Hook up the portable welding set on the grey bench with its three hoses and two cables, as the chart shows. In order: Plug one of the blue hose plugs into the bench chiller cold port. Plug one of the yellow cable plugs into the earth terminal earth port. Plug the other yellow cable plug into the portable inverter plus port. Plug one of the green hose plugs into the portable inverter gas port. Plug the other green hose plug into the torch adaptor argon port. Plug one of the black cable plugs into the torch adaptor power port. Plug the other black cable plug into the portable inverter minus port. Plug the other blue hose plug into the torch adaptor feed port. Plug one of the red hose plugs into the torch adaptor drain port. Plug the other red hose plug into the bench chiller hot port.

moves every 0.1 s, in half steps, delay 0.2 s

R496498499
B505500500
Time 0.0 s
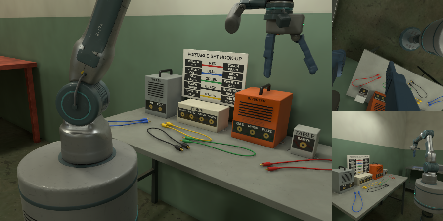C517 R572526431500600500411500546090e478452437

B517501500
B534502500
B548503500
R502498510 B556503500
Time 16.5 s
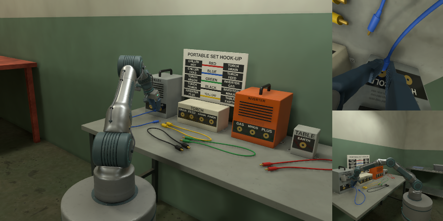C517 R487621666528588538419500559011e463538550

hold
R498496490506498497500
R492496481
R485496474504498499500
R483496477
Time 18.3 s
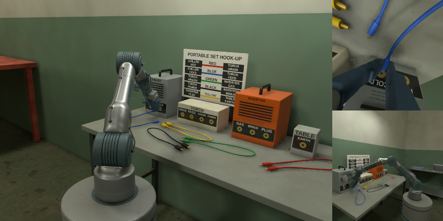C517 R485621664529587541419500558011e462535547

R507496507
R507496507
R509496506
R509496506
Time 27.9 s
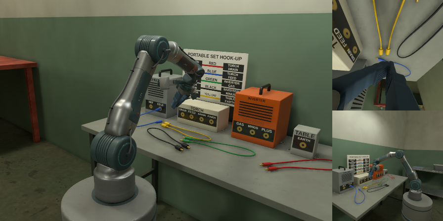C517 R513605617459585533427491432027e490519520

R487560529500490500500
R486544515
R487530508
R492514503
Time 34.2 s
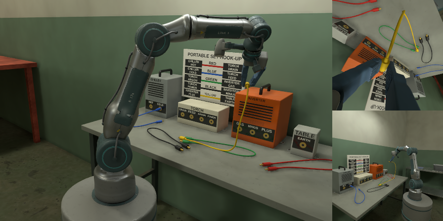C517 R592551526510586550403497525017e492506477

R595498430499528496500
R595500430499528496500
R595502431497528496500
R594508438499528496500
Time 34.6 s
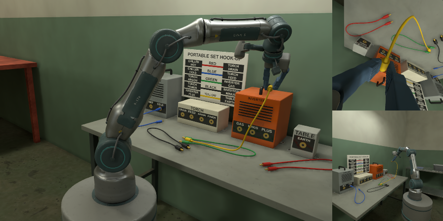C517 R610551514520586547409498542017e504511475

R591528455499524496500
R585554474499520496500
R568578504498514498500
R552592527
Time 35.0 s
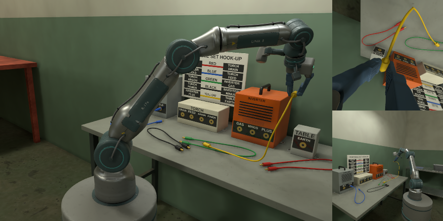C517 R630558504529586542418499557017e517519473

R538598542500502498500
R531600545
R529598546
R529600547
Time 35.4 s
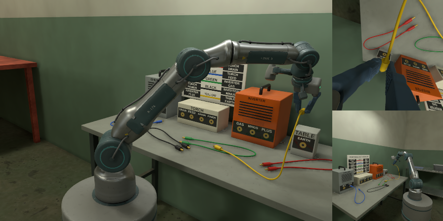C517 R638576511530586541419500559017e525525476

R529600547
R529600546
R528598544
R528596540
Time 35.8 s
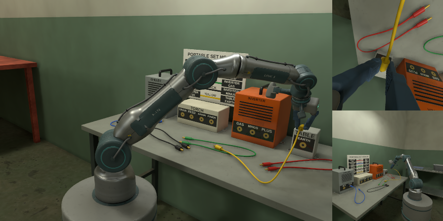C517 R645596520530586541419500559017e532533480

R523586534
R515574526
R510552519
R504536511
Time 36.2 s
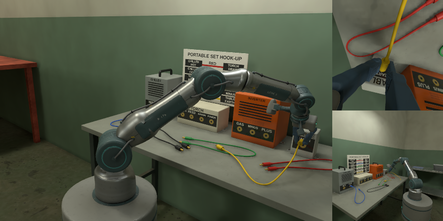C517 R651616527530586541419500559017e539542484

R501518506
hold
hold
hold
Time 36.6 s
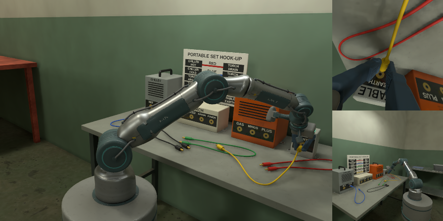C517 R652620529530586541419500559017e541545485

hold
hold
R496496499
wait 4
R498496502
R501496508498500500500
R504496509
R506498509
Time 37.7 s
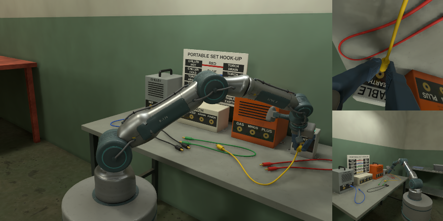C517 R652620529530586541419500559017e541545486

R505498507
R504496509500500500500
R504494509
R504496509
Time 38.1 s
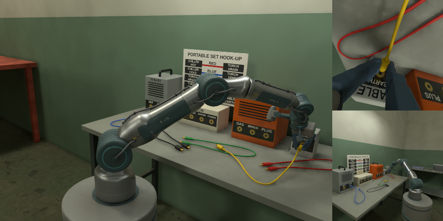C517 R653620531530587540419500559017e542548487

R506498509
R506498509
R504496509
R504494509
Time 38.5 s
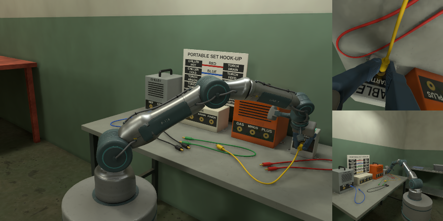C517 R655620533529587540419500559017e544550488

R504496509
R504496511
R506496513
R506496511
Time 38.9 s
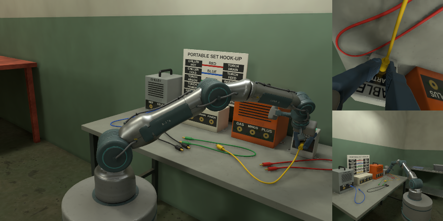C517 R656620534529587540419500559017e545553489

R506496513
R509498515
hold
hold
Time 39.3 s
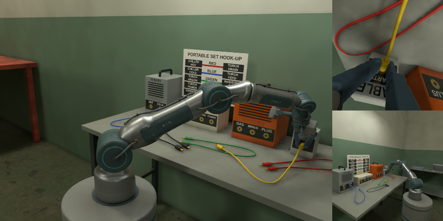C517 R657620536529587539419500559017e546556490

R504496509
hold
hold
R498496502
R493496495
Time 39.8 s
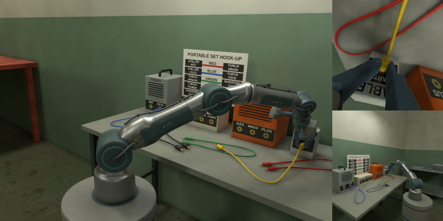C517 R657620536529587539419500559017e547557490

hold
R493496495
hold
hold
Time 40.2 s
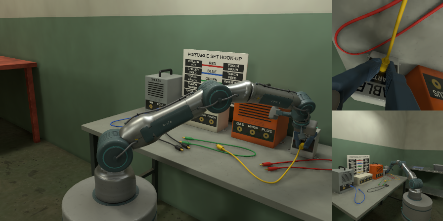C517 R657620536530587540419500559017e545554490

R494496499500500502516
R495494497
R488482490
R478464478
R459442467500496500500
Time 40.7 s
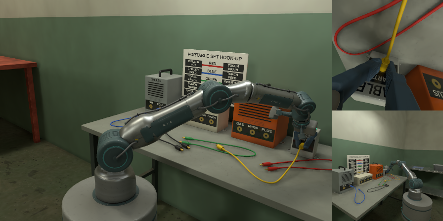C517 R657619536529587540419500559033e545554489

R442434464500490500500
R422444474502478502500
R408464489502470502500
R405486503501464504500
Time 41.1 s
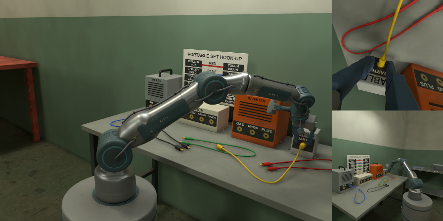C517 R649609530528587541417500555033e537539485

R407496513501462504500
R410504517501460506500
R408504517501460506500
R408504517501460506500
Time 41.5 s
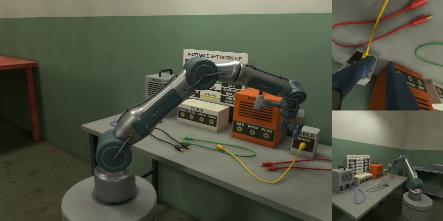C517 R628607531513586548405498530033e529530483

R408504517501460504500
R410504517501460504500
R409504515501460506500
R409502515501460506500
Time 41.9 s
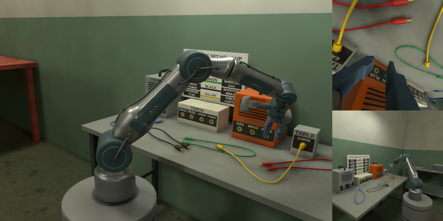C517 R613608534500586550400496507033e523525484

R409504515501460506500
R409504515499460504500
R409506515499462504500
R410508517499462504500
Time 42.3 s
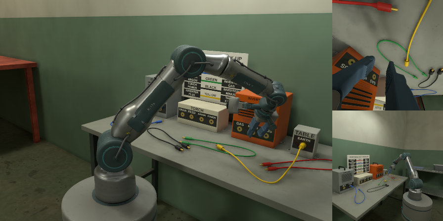C517 R595610537484586549402493480033e518521485

R412514516499464504500
R426528518499470504500
R444538516499480504500
R466538514
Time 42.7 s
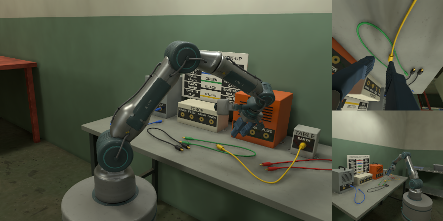C517 R576613541469586542412491454033e514519488

R482528512
R491514506
hold
hold
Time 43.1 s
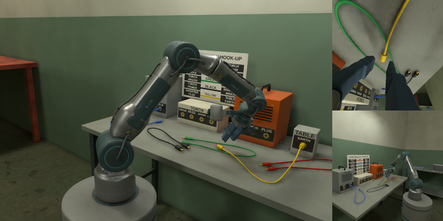C517 R572620544466585540414489451033e515520490

hold
R493506507
R486518515
R480530524
R478536524
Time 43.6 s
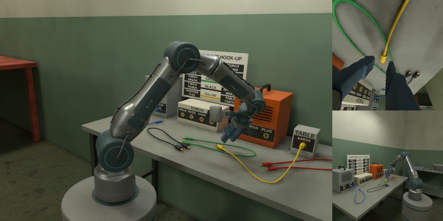C517 R571621545467585540414489451033e515520491

R480538524
R485536517
R490528510
R492520503
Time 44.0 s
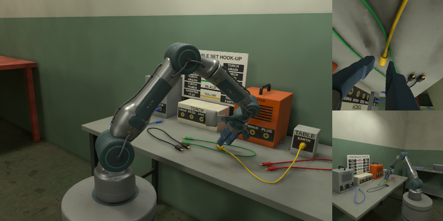C517 R568629550466585540414489451033e516522494

R494510501
hold
hold
R498500500500500500467
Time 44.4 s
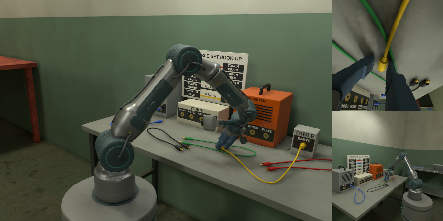C517 R567633551466585540414489451033e517523495

hold
hold
hold
hold
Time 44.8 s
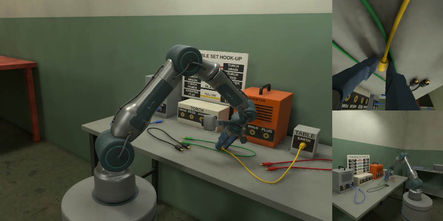C517 R567633551466585540414489451018e517523495

hold
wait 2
R498480500
R498458500
R504430501502510498500
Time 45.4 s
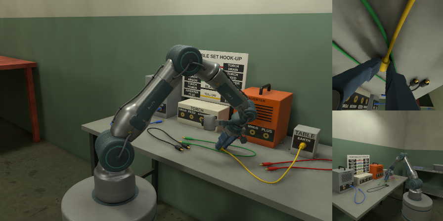C517 R567633551466585540414489451018e517523495

R512416500502520498500
R522424500502530498500
R527446501500534498500
R529464503500538498500
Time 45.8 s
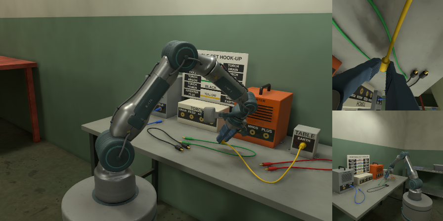C517 R569618551473585544408490461018e510517491

R529468503502538498500
R529468501502538498500
R531470500502538498500
R533474502500540498500
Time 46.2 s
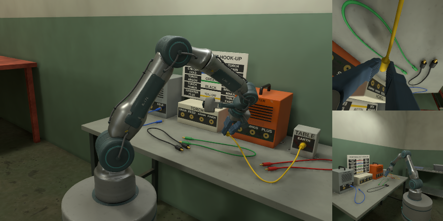C517 R576611551486585550401491487018e506514489

R537476501499540496500
R545480502499538496500
R553482500499538494500
R563490500499538494500
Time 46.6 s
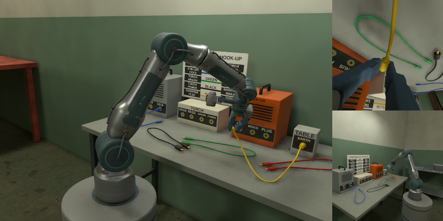C517 R583607552499586551401492511018e503512488

R572494503499538494500
R582500501499538494500
R588506502497538494500
R588520502497536494500
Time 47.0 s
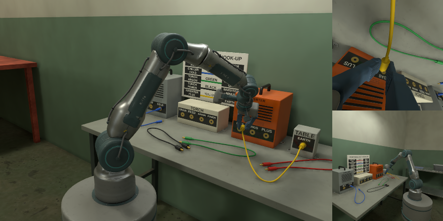C517 R596606552515586549407495537018e506514489

R585534507497532492500
R565548508497522494500
R539552511499512496500
R516546511500504498500
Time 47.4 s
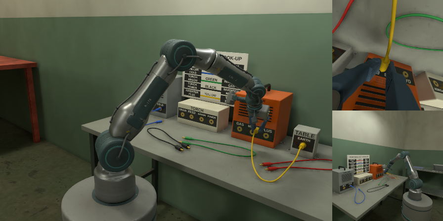C517 R614611553528586542418499557018e515521494

R506532509
R501516504
R498506500
hold
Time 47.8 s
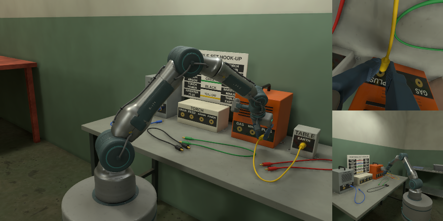C517 R618620555530586540420500560018e519525496

hold
R500498500
R500500500498502500500
R500500500
hold
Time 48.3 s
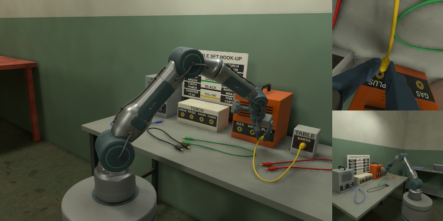C517 R619621556530587540420500560018e520525496

hold
hold
R498496500
R501496504
R503496508
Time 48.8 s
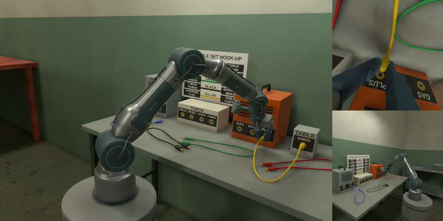C517 R619621556530587539420500560018e520525497

R506496509
R506496509
R505496507
R505496507
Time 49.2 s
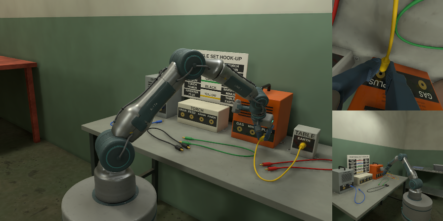C517 R620621558530587539420500560018e521526498

R506496509
R506496509
R504496509
R503496508
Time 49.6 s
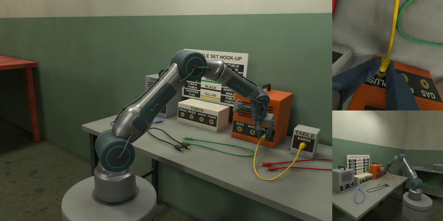C517 R622621559530587539420500561018e522528499

R506496511
R509496515
R512496518
R508500513
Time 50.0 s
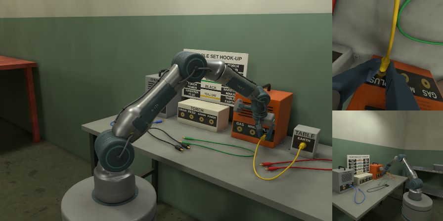C517 R623620561530587539420500561017e523529500

R506500509
R508500513
R511500514
R508500513
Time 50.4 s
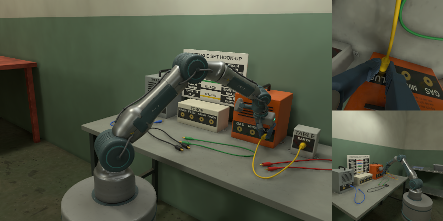C517 R624620562530587539420500561017e524531501

R506500509
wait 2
R500500502
R495498495
R495498493
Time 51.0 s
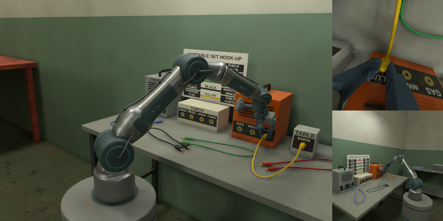C517 R624620563530587539420500560017e525531501

hold
hold
R495498497500500500515
R495496497
R488480488
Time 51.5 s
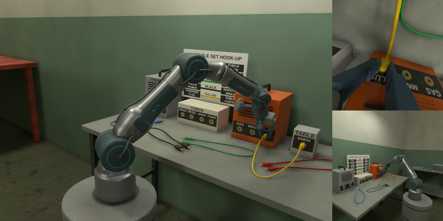C517 R624620563530586540420500560018e524530500

R477462476
R457438463500494500500
R437432459500486502500
R429444468500474502500
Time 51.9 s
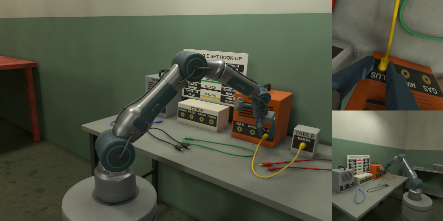C517 R622616560530586540420500560033e519525497

R428468485500464502500
R431490501500458502500
R434498504501458504500
R436502506501458504500
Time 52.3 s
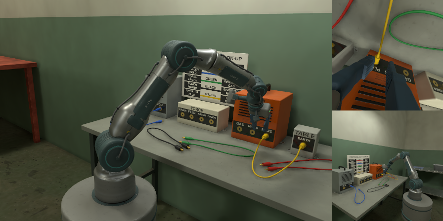C517 R606607555520586546408500540033e511518492

R438502505501458504500
R436500506501458504500
R436500504501458504500
R436500504501458504500
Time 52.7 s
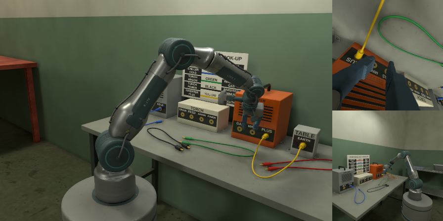C517 R596608556506586550401498516033e510517491

R438502503500458502500
R438502503500458502500
R436500504499458504500
R438500503499460504500
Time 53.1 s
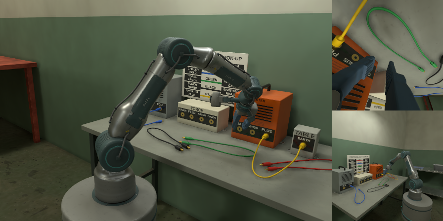C517 R582609557488586550401497483033e509516492

R438500503499460504500
R437500501500458502500
R437500501498458502500
R437502501498458502500
